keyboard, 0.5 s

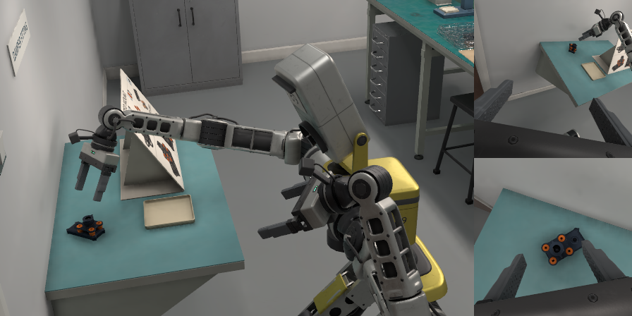R -457 880 1501, -37 85 -37, -69 1 72, 80. L 34 686 1050, -76 50 43, 42 -13 90, 110. Base. Camera 1011, -3 47 88, 100 6 0

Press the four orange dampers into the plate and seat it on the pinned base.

esc
